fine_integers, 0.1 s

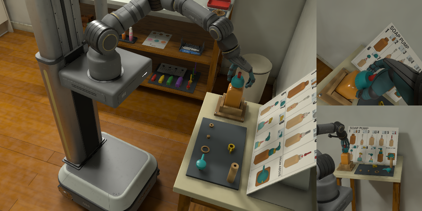R 564 149 148, -4 -3 -100, 100 6 -4, 54, tips 13 5 104, 20 72 105, 6 72 105. Base. Camera 711 -759 812, -34 65 -68, 87 49 3
56416,14875,14774,-21444,-22805,715,5437,1288,540,10447,1988,7238,10532,579,7237,10504,0,0,0

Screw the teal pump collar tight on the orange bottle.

56408,15108,14841,-13834,-28333,656,5469,1275,578,10447,1985,7258,10532,570,7209,10499,5,6,1
